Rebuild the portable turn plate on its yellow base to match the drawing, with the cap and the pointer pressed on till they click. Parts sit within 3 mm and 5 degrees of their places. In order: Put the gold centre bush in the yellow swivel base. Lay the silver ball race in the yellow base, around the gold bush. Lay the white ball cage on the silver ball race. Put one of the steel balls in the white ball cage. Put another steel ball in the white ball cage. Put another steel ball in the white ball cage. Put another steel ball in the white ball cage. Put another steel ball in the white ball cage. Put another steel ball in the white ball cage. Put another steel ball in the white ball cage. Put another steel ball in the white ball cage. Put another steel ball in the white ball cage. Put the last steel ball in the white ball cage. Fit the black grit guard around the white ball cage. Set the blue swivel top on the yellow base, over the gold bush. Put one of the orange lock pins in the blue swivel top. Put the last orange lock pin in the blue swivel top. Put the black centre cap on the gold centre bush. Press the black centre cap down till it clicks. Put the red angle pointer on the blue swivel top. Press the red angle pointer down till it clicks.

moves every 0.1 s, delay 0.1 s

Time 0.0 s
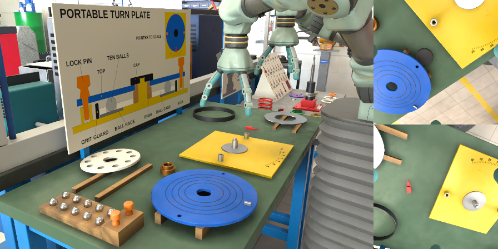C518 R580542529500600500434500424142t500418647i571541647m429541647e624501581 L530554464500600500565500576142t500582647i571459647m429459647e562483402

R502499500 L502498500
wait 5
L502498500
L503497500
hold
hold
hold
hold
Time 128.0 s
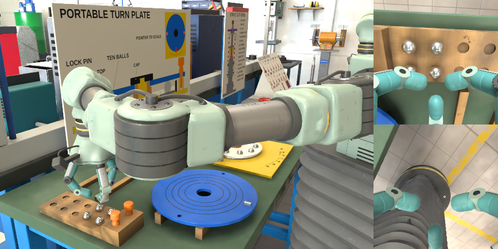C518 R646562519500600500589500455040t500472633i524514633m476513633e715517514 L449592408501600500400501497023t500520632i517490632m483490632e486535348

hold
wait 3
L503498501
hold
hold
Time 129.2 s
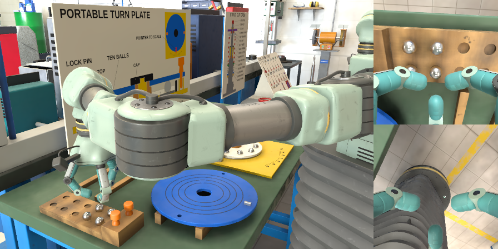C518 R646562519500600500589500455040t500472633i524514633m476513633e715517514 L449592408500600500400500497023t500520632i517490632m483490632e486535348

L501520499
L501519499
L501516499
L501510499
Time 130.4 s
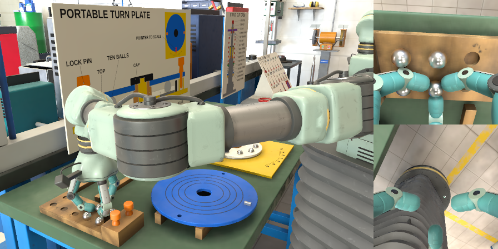C518 R646562519500600500589500455040t500472633i524514633m476513633e715517514 L449601408501600500400501497016t500516632i514492633m486492633e486536348

Lt500497497i494504495m506504495
Lt500495497m507503496
Lt500496498i494503497m506503497
hold
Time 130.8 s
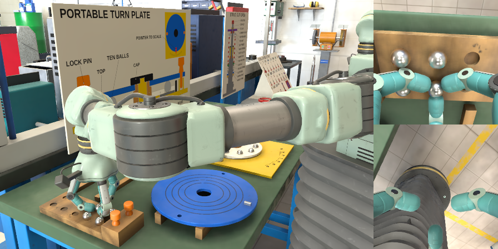C518 R646562519500600500589500455040t500472633i524514633m476513633e715517514 L449601408501600500400501496014t500515631i513493631m487493631e486536348

hold
L501491500
L502483500
L504471503
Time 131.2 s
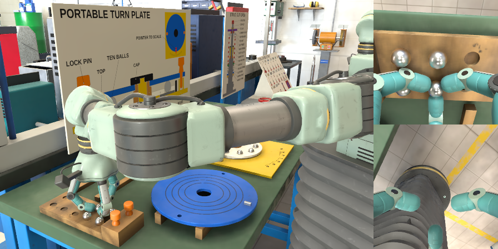C518 R646562519500600500589500455040t500472633i524514633m476513633e715517514 L449601408501600500400501497014t500515631i513493632m487493632e486536348

L508464508
L519469524
L531479540
L539490551
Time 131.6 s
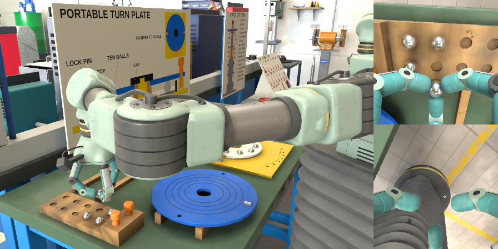C518 R646562519500600500589500455040t500472633i524514633m476513633e715517514 L451592410500600500400500496014t500515631i513493632m487493632e486535349

L543495557
Re499501501 L545498558e485502542
Re500497499 L545498558
L545498558
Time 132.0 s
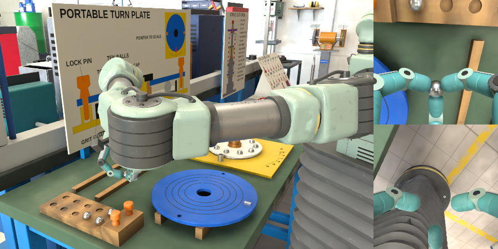C518 R646562520500600500589500455040t500472633i524514633m476513633e715517514 L464590428500600500400500497014t500515631i513493632m487493632e481536359

L545498557
L545498558
L545498558
L545499558
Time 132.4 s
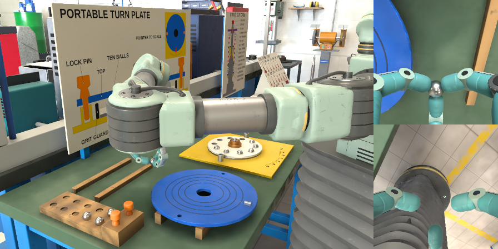C518 R646562519500600500589500455040t500472633i524514633m476513633e715516514 L480589449500600500400500496014t500515631i513493632m487493632e477538381

L545499558
L545499558
L545498558
L545498558
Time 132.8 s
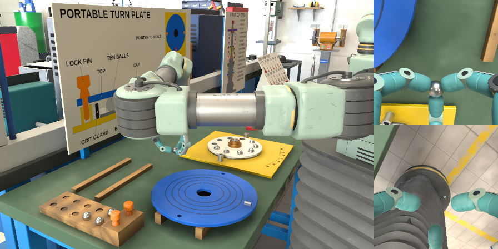C518 R646563520500600500589500455040t500472633i524514633m476513633e715516514 L492590465500600500400500497014t500515631i513493632m487493632e477539397

L545498558
L545499558m505504496
L545499557
L544500556
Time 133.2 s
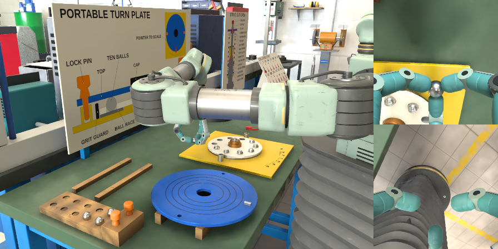C518 R647563520500600500589500455040t500472633i524514633m476513633e716516514 L507589484500600500400500496014t500515631i513493632m487493632e482540419

L541502553
L532512541
L521521526
L510525512
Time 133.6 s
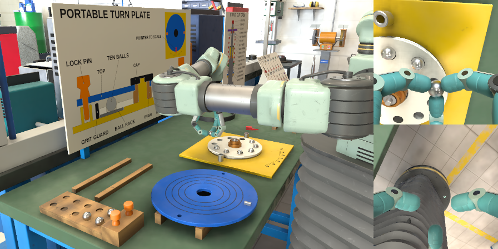C518 R647563520500600500589500455040t500472633i524514633m476513633e716516514 L520591501500600500400500496014t500515631i513493632m487493632e491540438

L504522504t500497499i496502498m504502498
Lt500499499i499501499m501501499
L500506499t500501500i501500500m499500500
Lt500502500i502499500m498499500
